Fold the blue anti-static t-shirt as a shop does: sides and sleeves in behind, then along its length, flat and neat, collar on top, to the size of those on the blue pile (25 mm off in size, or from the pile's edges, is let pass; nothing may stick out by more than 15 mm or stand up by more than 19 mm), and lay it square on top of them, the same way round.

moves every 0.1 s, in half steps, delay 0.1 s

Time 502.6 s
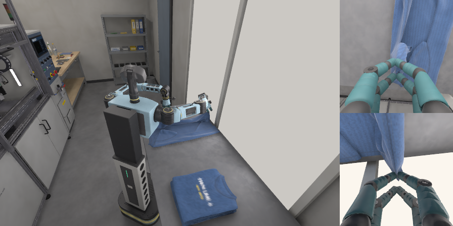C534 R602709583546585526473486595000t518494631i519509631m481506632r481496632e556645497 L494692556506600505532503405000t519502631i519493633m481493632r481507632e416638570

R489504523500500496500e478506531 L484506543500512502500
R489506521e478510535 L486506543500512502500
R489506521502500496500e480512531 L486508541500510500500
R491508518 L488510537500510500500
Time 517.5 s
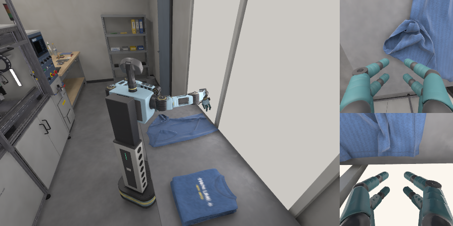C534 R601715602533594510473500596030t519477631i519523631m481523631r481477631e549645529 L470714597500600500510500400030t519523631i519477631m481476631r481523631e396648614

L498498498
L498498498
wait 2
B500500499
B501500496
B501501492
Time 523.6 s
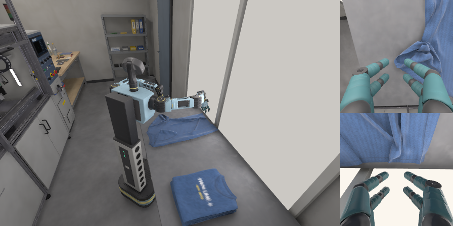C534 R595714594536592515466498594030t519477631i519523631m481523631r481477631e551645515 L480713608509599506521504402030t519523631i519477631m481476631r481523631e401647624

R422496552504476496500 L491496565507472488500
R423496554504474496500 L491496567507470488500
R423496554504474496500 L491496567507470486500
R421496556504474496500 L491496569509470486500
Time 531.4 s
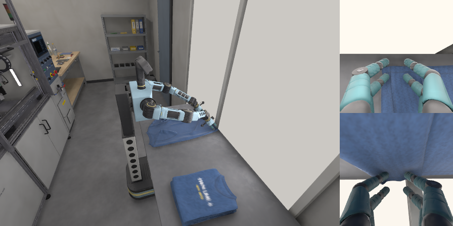C534 R611735550561578517473500596030t519477631i519524631m481523631r481477631e531660488 L592735609559579517527500404030t519523631i519477631m481476631r481523631e491664620

R503500478
R503500476 L498500504
R503500474i500498500e503494488 L498500504m500501501r500500501
R503500474 L498500504
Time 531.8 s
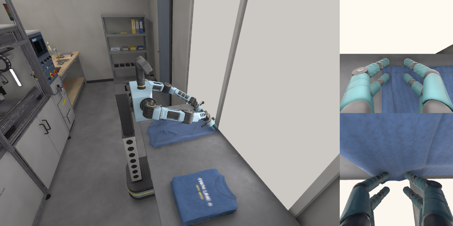C534 R612735546561578517473500596030t519478631i519524631m481523631r481477631e532660485 L592735610559579517527500404030t519523631i519477631m481477631r481523631e491664621

R503500474t500499501 Lm500500501
R503500476i500497500 L498500504r500499500
R503500478t500498501 L498500504
R503500480 L498500504m500499500
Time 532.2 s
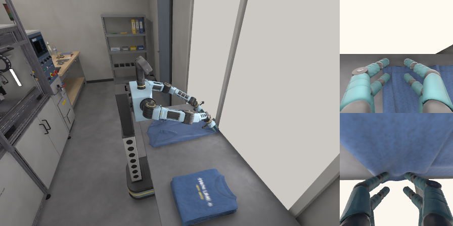C534 R612735542561578517473500596029t519478631i519524631m481523631r481477631e532658482 L592735610559579516527500404030t519523631i519477631m481478631r481524632e490664621

R501500484 Lr500498499
hold
L498500502m500498500
Rt500497500 Lr500498499
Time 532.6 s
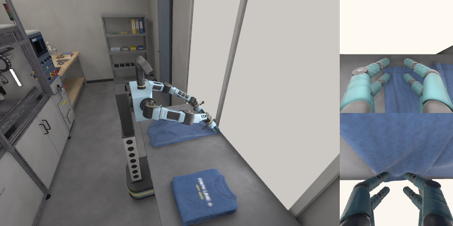C534 R613735540561578517473500596029t519478631i519523631m481523631r481477631e533658480 L592735611559579516527500404030t519523631i519477631m481478631r481524631e490664621

Ri500498499
hold
Lm500498500r500499500
Ri500499500
R498500498t500499500
Ri500499500
Ri500500499 Lr500500501
Ri500500499 L496500502
Ri500501500 L496500504
R498502498 L494500508
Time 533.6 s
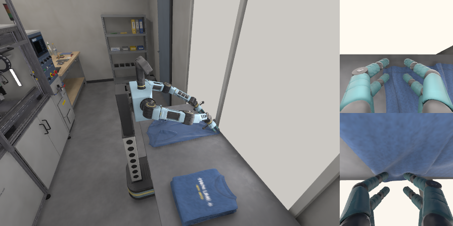C534 R613735540561578517473500596030t518477631i519523630m481523631r481477631e533658480 L592735611559579517527500404030t519523631i519477631m481477631r481523631e490664621

Rt500499500i500500501 L495500512
L495500514m500499501
L495500514m500500501
L495500516m500501500r500498499
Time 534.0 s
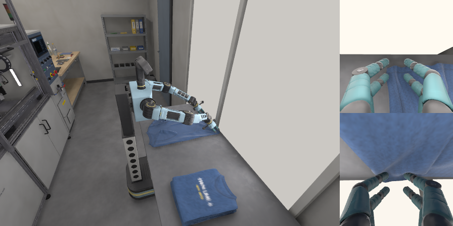C534 R613735540561578517473500596030t518477631i519523631m481523631r481477631e532658480 L591735613559579516527500404030t519523631i519477631m481476631r481524632e490664622

L495500516
Rt501499501 L495500516r500497499
L495498516
L495498516
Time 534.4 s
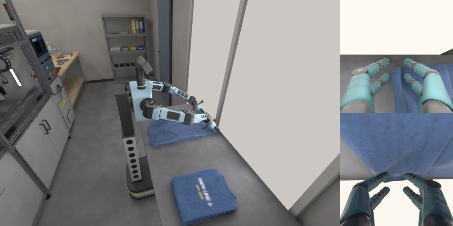C534 R613735540561578517473500596030t519477631i519523631m481523631r481477631e532658480 L591735616559579517527500404030t519523631i519477631m481477631r481523631e489664624

L495498514
L495498512
L494498510
L496498508
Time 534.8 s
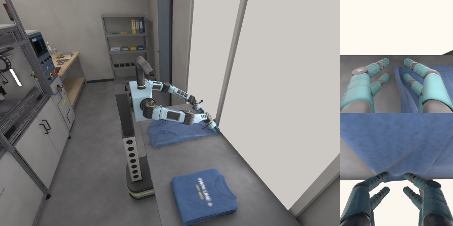C534 R613735540561578517473500596030t519477631i519523631m481523631r481477631e533658480 L590735618559579517527500404030t519523631i519477631m481477631r481523631e488663625

hold
Rt500499500
Ri500501500
Lr500501500
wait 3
L498500498
hold
hold
L496500502
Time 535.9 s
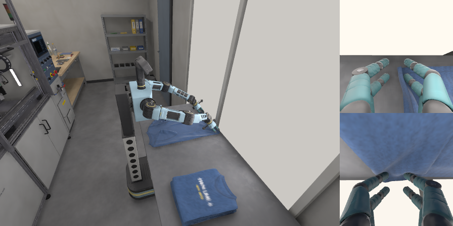C534 R613735540561578517473500596030t519477631i519523631m481523631r481477631e533658480 L590735619559579517527500404030t519523631i519477631m481477631r481523631e488663626

L494500508
Ri500501501 L493498514
L493498516
L493498518
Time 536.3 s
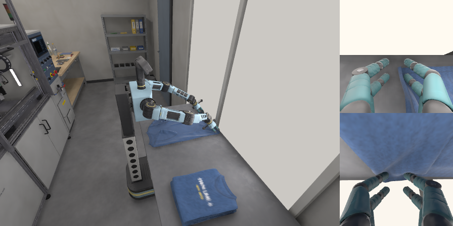C534 R613735540561578517473500596030t519477631i519523631m481523631r481477631e533658480 L590735621559579517527500404030t519523631i519477631m481477631r481524631e487663627

L493498516r500499500
L495498514
R498500500 L495498514
R496490500500500502500 L493490512500500502500r500499500
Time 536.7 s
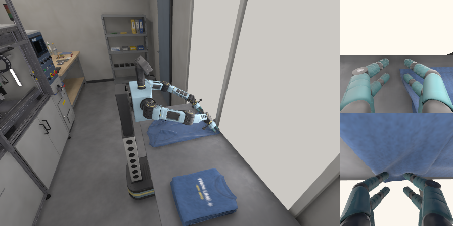C534 R613735540561578517473500596030t519477631i519523631m481523631r481477631e532658479 L589735624559579516527500404030t519523631i519477631m481477631r481523631e486663628

R494478500498500504500 L489480511500500504500
R494466500498500506500 L486470509498500506500
R490462500498500506500 L482468507498500508500
R488466501498500508500t500501500i500499499 L480472503496500510500
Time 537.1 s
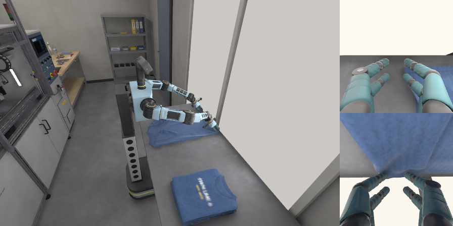C534 R613731540559579516473500596031t519476631i519524632m481523631r481477631e533656479 L587732626557581516527500404030t519523631i519477631m481477631r481523631e485661631

R486474501496500510500 L480478495497500512500
R484482503497500512500 L477482489497500514500
R478486505497500514500 L475484483495500516500
R470488507495500516500 L471484477495500516500
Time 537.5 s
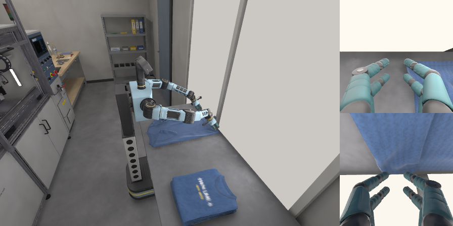C534 R610727540554583515473500596029t519477631i519523631m481523631r481477631e533654478 L584728625551585515527500404030t519523631i519477631m481477631r481523631e484659633

R463488512495500518500 L467484472495500516500
R455488514495500518500 L462486468495500516500
R449490517495500518500 L460488464495500518500
R445492519495500518500e501488512 L458490458495500520500
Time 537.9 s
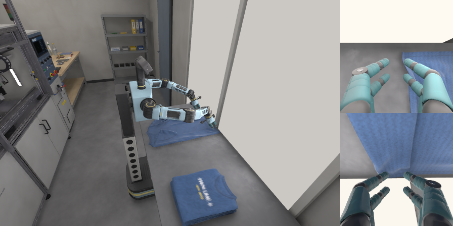C534 R604725542545589512473500596029t519477631i519523631m481523631r481477631e534652478 L578726620543590512527500404030t519523631i519477631m481477631r481523631e484656635

R443492521495500520500e501488516 L456490456495500520500
R441492521495500520500 L456492454495500518500
R437494521493500520500 L456492456495500518500
R437494519493500520500 L456494456495500520500
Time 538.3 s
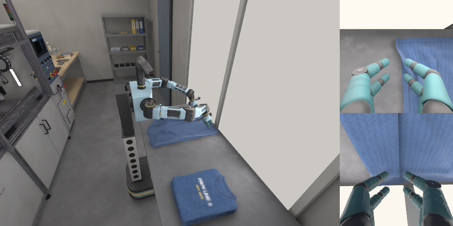C534 R594724546534594510473500596029t519477631i519523631m481523631r481477631e534650480 L571725613532594509527500404030t519523631i519477631m481477631r481523631e484655635

R439496519495500520500 L458496460495500520500
R443498515495500520500 L460498462495500520500
R443500513495500520500 L462500466495500520500
R442502511495500520500 L464504468493500518500
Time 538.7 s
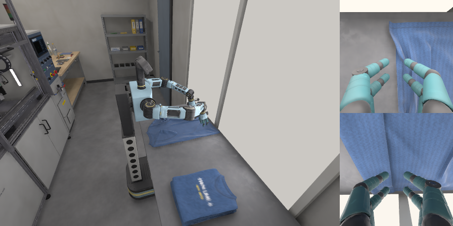C534 R583724549523597506473500596029t519477631i519523631m481523631r481477631e534649481 L564724606521598506527500404030t519523631i519477631m481477631r481523631e484654635

R440506511495500520500 L462508470493500518500
R440512509495500520500 L465514472495500518500
R444518509495500518500 L467518476495500518500
R454522506495500518500e497510522 L473520479495500516500
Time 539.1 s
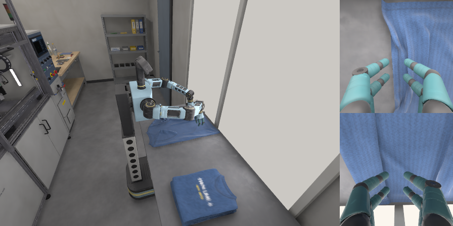C534 R573726551511599503473500596029t519477631i519523631m481523631r481477631e534650483 L557726601510599503527500404030t519523631i519477631m481477631r481523631e485655634

R464524504495500516500 L479522483495500516500
R476524501495500514500 L488522491497500512500
R486526501 L494526494498500508500
R494530500 L496528498
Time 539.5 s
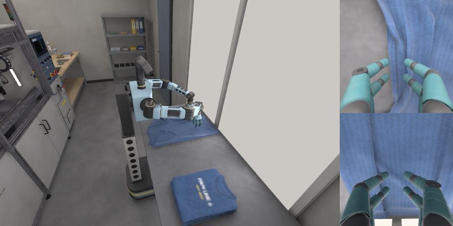C534 R567730552502600500473500596029t519477631i519523631m481523631r481477631e533652486 L554730598501600500527500404030t519523631i519477631m481477631r481523631e486657631

R496532498500500502500 L496530498500500502500
R498532498 L498530500
R498530498 L498530498
R498520500 L498520498
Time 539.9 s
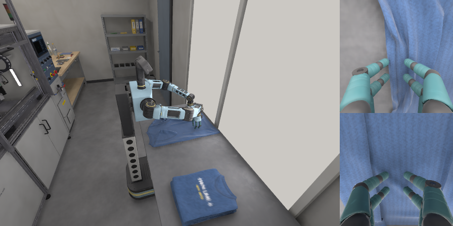C534 R567736552500600500473500596029t519477631i519523631m481523631r481477631e532655488 L554736598500600500527500404030t519523631i519477631m481477631r481523631e487659629

R498510498
L498502500
R498502498
hold
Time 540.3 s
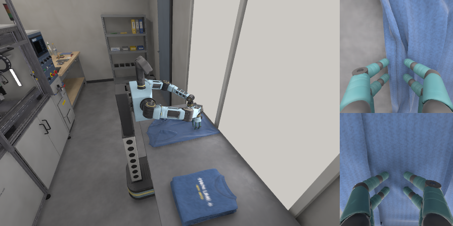C534 R567738552500600500473500596029t519477631i519522631m481523631r481477631e532657488 L554737598500600500527500404029t519523631i519477631m481477631r481523631e487660629

Ri500501501m500501501 Lr500501500
Rt500499500
Rr500500501
L498500502
L496500506
L494500510t500500501
Ri500502500 L495500514
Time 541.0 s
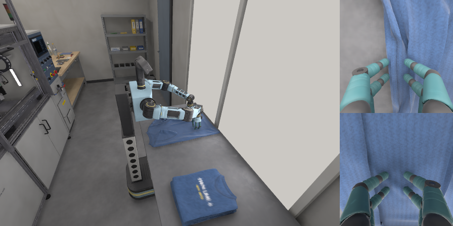C534 R567738552500600500473500596030t519477631i519523631m481523631r481477631e532657489 L554738599500600500527500404030t519523631i519477631m481477631r481523631e487660629

L493500518
Rm500501500 L493500520
L491500522
Rt499500500r500499500 L491500524
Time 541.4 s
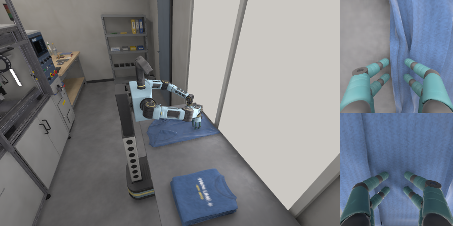C534 R567738552500600500473500596031t519477631i519524631m481523631r481477631e532657489 L553737602500600500527500404031t519524632i519477631m481477631r481524631e486660631

L491500524t500498499r500499501
L491500524r500499500
Ri500500499 L491500524
Rr500500499 L491500524
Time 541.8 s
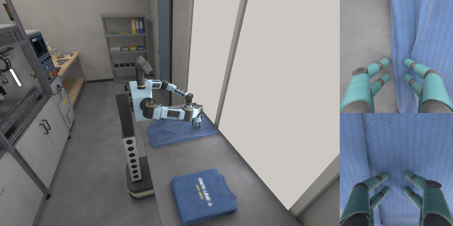C534 R567738552500600500473500596031t518477631i519524631m481524631r481477631e532657489 L552737606500600500527500404029t519523631i519477631m481477631r481524631e484660633

Rt501500500 L491500524
Ri500500501 L491500524t499500500
Ri500499501 L491500522
L493500520
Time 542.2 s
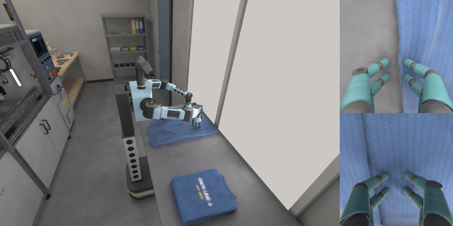C534 R567738552500600500473500596031t519477631i519524631m481524631r481477630e532657489 L550738610500600500527500404029t518523631i519477631m481477631r481523631e482660636

L493500518
Rm500499500r500500501 L495500516
L495500512t501499500r500499500
L496500508
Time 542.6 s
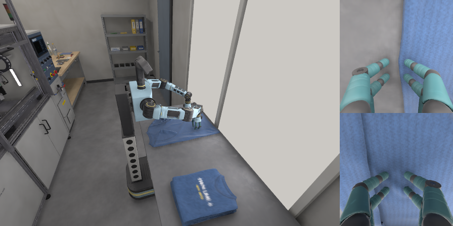C534 R567738552500600500473500596030t519477631i519523631m481523631r481477631e532657489 L550738614500600500527500404030t518524631i519477631m481477631r481523631e480659637

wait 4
Lr500498500
hold
R498492498 L498490500
R498476498 L496478502
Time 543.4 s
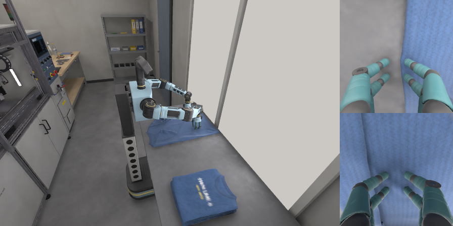C534 R567738552500600500473500596030t519477631i519523631m481523631r481477631e532657489 L549737614500600500527500404029t519523631i519477631m481477631r481523631e480659638

R496460498 L496464502
R494452496 L494456500r500501500
R486450493 L490452498t500501500
R477450487 L484452495
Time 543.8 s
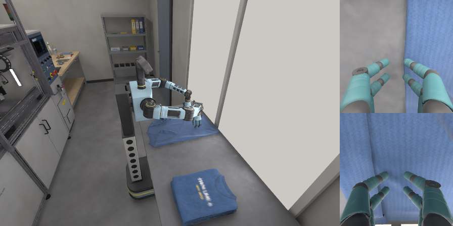C534 R566731552500600500473500596030t519477631i519523631m481523631r481477631e533654487 L549732615500600500527500404029t519522631i519477631m481477631r481522631e479657640

R463452482e506468466 L473450489
R449454474e506468456 L463450484
R434458469e504470450 L453450480e477472525
R424464466e502474452 L447452477
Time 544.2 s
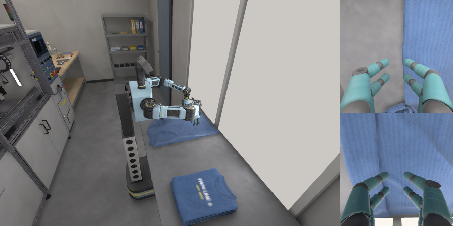C534 R560723549501600500473500596030t519477631i519523631m481523631r481477631e534649480 L544723613501600500527500404030t519523631i519477631m481477631r481523631e476653643

R422474468 L441456475
R424484470 L441460473
R429490473 L443466475
R429494473 L445470473
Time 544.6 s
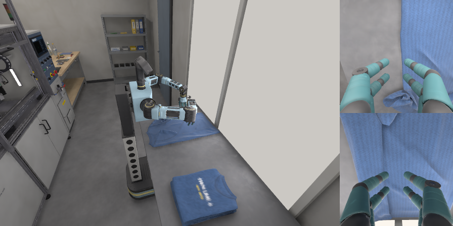C534 R547719544501600500473500596030t519477631i519523631m481523631r481477631e534645471 L535716609501600500527500404030t519523631i519477631m481477631r481523631e470649648

R431496473 L447474473
R431496475 L447476473
R435498477 L449482472
R439498479 L451486474
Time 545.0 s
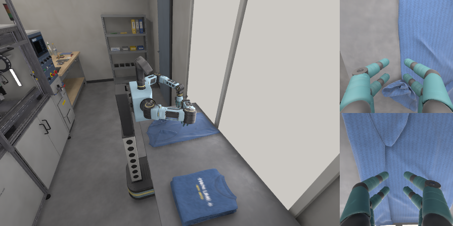C534 R535718540501600500473500596030t519477631i519523631m481523631r481477631e533644466 L525711605501600500527500404030t519523631i519477631m481477631r481523631e466648651

R445498483 L457488476
R451500484e500494492 L461490480
R465500488 L471494485e492494504
hold
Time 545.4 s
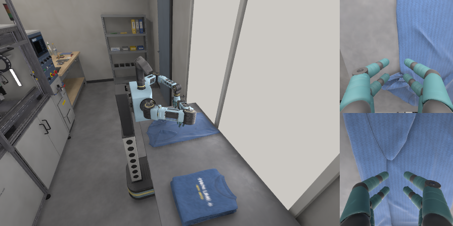C534 R526718537500600500473500596030t519477631i519523631m481523631r481477631e533644463 L518709601500600500527500404030t519523631i519477631m481477631r481523631e463647653

L494498496
hold
hold
hold
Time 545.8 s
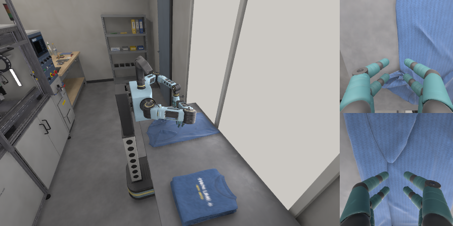C534 R525718536500600500473500596030t519477631i519523631m481523631r481477631e533643463 L517709600500600500527500404030t519523631i519477631m481477631r481523631e462646653

B494500500
B481500500
B466501500
B454501500
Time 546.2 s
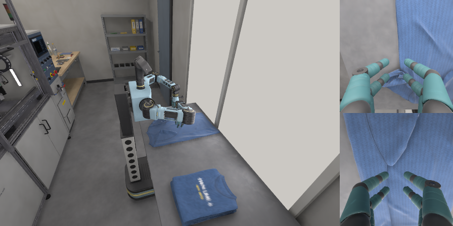C534 R521718535499600500473500596030t519477631i519523631m481523631r481477631e529643462 L513710599499600500527500404030t519523631i519477631m481477631r481523631e459646652

B447501500
R494498498 B448501500
B455501500
B466500501
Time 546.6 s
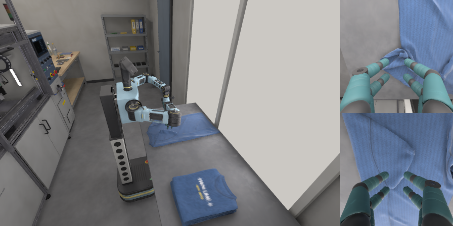C534 R497717529501600500473500596030t519477631i519523631m481523631r481477631e509642456 L489708593500600500527500404030t519523631i519477631m481477631r481523631e438646647

B482500501
hold
hold
hold
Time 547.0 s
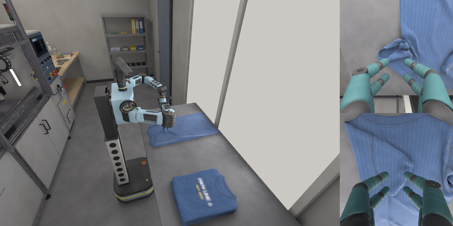C534 R491718527500600500473500596030t519477631i519523631m481523631r481477631e500643454 L484709591500600500527500404030t519523631i519477631m481477631r481523631e429646644

hold
hold
hold
hold
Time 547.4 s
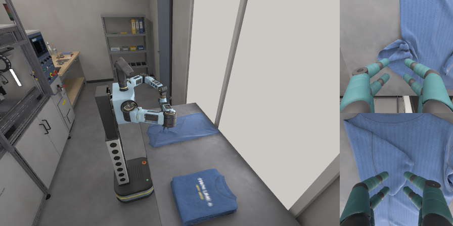C534 R491718527500600500473500596030t519477631i519523631m481523631r481477631e500643454 L484709591500600500527500404030t519523631i519477631m481477631r481523631e429646644

hold
R500506498 L492504494500502500500
R496512498 L479510487500506500500
R496518498 L471516481500508500500
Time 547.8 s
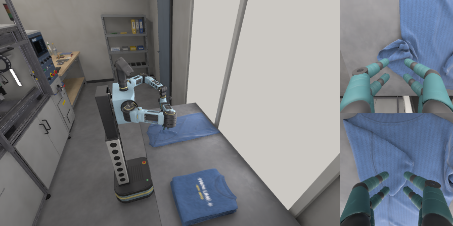C534 R492718527500600500473500596030t519477631i519523631m481523631r481477631e500643454 L484709591500600500527500404030t519523631i519477631m481477631r481523631e429646644

R496522498 L467520478500508500500
R498526498 L467524476500510500500
R498530498 L467528476500512500500
R498532498 L465532476500512500500
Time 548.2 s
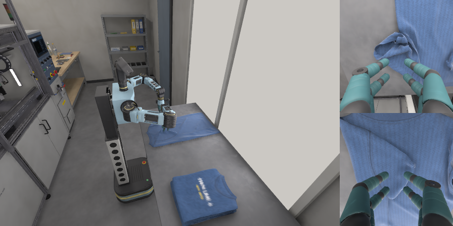C534 R491722527500600500473500596030t519477631i519523631m481523631r481477631e500645455 L478713587500600500521500402030t519523631i519477631m481477631r481523631e429648644

R498532498 L465536476500514500500
R496532498 L467538476500514500500
R498532498 L469542476500514500500
R498532498 L471544475500514500500
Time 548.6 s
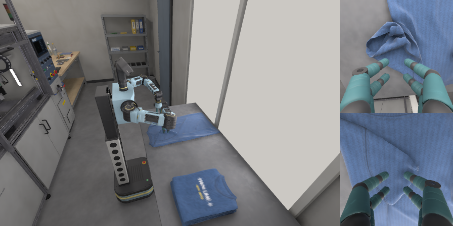C534 R491728527500600500473500596030t519477631i519523631m481523631r481477631e500648455 L473720583500600500513500401030t519523631i519477631m481477631r481523631e429651644

R498532498 L473546477500514500500
R498530498 L477546481498514500500
R498528500 L483546485498514500500
R498524500 L490544493
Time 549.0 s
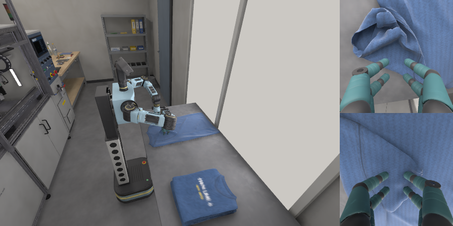C534 R491734527500600500473500596030t519477631i519523631m481523631r481477631e500651456 L468728579500600500505500400030t519523631i519477631m481477631r481523631e430655643

R498518500 L494542496
R498512498 L496538498
L496532500
Rm500501500 L494520510
